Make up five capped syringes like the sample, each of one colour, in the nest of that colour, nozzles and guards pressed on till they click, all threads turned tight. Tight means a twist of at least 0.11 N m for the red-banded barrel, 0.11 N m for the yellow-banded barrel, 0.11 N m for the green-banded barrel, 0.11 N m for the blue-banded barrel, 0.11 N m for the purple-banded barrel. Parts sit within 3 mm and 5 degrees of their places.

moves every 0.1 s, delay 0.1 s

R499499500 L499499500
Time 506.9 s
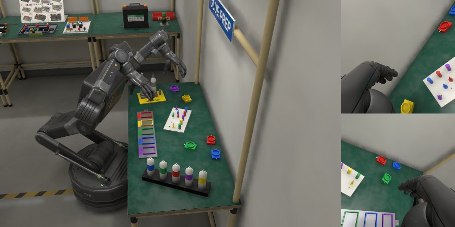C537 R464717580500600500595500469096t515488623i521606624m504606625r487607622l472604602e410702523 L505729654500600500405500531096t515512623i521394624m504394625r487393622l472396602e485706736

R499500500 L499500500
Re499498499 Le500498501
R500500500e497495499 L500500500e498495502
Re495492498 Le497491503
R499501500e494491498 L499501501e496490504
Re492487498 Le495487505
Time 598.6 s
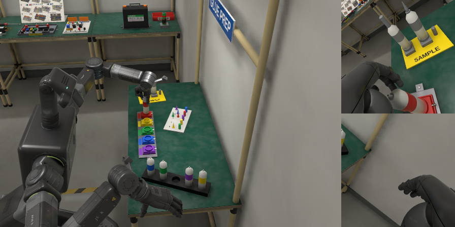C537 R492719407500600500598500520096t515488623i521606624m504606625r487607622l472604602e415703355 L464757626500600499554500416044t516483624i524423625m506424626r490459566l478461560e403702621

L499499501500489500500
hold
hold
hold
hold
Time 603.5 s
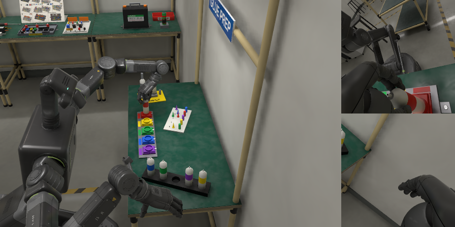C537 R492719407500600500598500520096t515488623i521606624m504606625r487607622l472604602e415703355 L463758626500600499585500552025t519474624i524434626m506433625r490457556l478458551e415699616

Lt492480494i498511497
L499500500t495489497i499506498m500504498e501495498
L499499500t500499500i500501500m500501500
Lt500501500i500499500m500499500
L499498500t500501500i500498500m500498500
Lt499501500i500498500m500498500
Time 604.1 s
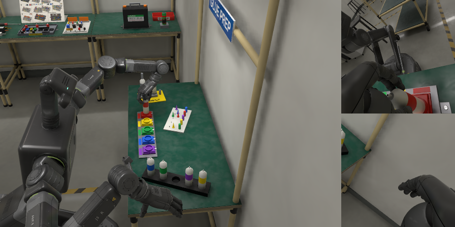C537 R492719407500600500598500520096t515488623i521606624m504606625r487607622l472604602e415703355 L463757626500600499585500552030t520476624i524432626m506431625r490457556l478458551e415697615

Lt500502500i500497500m500498500
L500494499t498508500i500491500m500493500r500501502l500501501
Re500500501 L500484499t497509500i500491500m500491500r500502506l501502505e501486496
L503474494500498499500t497506500r500501504l501503505e503476492
L508467482500493499500t497502500r500503504l501501505e504473490
L516470466500488500500r500502504l500500503
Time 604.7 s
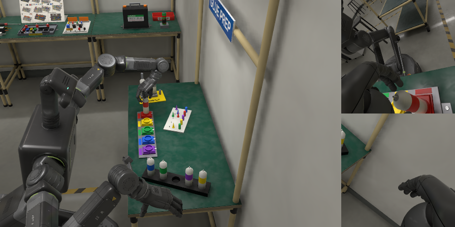C537 R492719407500600500598500520096t515488623i521606624m504606625r487607622l472604602e415703355 L464752626500600499585500553047t517485625i524422626m506422625r490459561l478460555e416692614

L524477451500484500500l500500503e509496494
L529486442500482500500e511507496
L530490438500480500500r500499502
L530493438500480500500l501500501
L531493437499480500500e518502489
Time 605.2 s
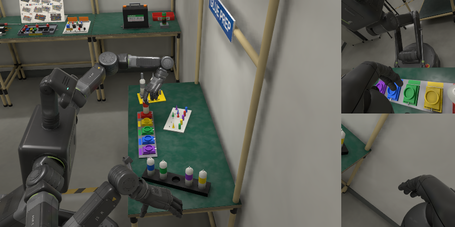C537 R492719407500600500598500520096t515488623i521606624m504606625r487607622l472604602e415704355 L477742600500600500566499575048t515485625i524422626m506421625r490460565l478461559e422689609

L530495437499480500500e517502488
L530497438499480500500e519505488
L531497437500480499500e520503486
L531498438499480499500e521508484
L532498437499479499500e521505482
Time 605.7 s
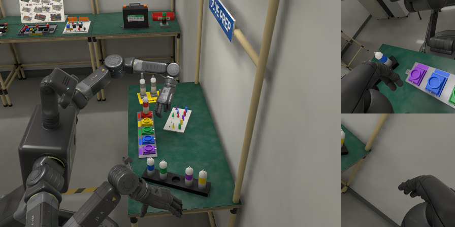C537 R492719407500600500598500520096t515488623i521606624m504606625r487607622l472604602e415704355 L491740572500600501540500592048t515485625i524422626m506421625r490460566l479461560e430690604

L532499438499479499500e524507479
L531501437500480499500
L531501438500480499500
L531501438500480499500e524496467
L532502438499480499500e524496463
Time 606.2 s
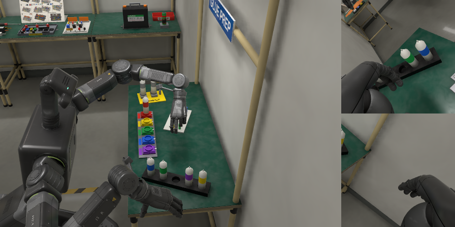C537 R492719407500600500598500520096t515488623i521606624m504606625r487607622l472604602e415703355 L507740541499600501507499600048t515485625i524422626m506421625r490460566l479461560e441692593

L532502439499480499500e521494460
L531504439500480499500
L531505439500480499500
L530507441500480499500
L529508446500481498500
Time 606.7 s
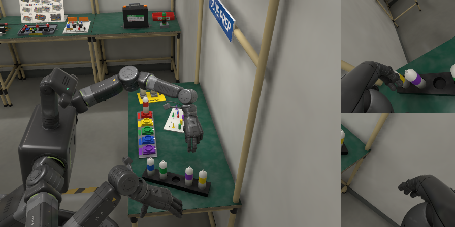C537 R492719407500600500598500520096t515488623i521606624m504606625r487607622l472604602e415703355 L524742507499600500470499595048t515485625i524422626m506421625r490460566l479461560e454691566

L524509453500484498500
L519510464500487499500
L514511475500491499500
L508509485500494499500
L503505494
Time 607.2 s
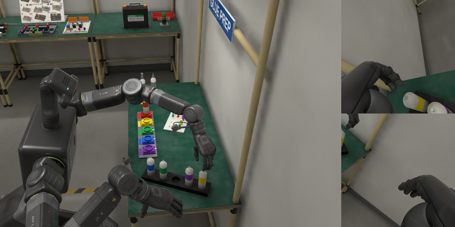C537 R492719407500600500598500520096t515488623i521606624m504606625r487607622l472604602e415703355 L534747488499600500450499587048t515485625i524422626m506421625r490460566l479461560e458694550

hold
hold
hold
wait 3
L498498502
hold
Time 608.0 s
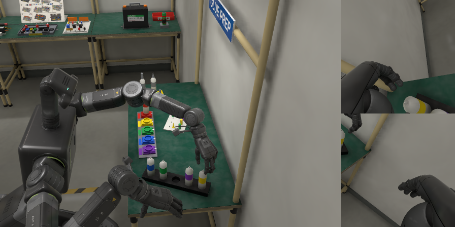C537 R492719407500600500598500520096t515488623i521606624m504606625r487607622l472604602e415703355 L535748486500600500448500585048t515485625i524422626m506421625r490460566l479461560e459695548

hold
hold
L500506501
L500514500500499499500
L500521500
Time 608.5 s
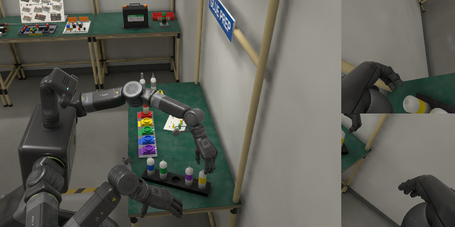C537 R492719407500600500598500520096t515488623i521606624m504606625r487607622l472604602e415703355 L536751486500600500447500585048t515485625i524422626m506421625r490460566l479461560e459697549

L500522501
L499520502
L499517501
L499512501
L499509500
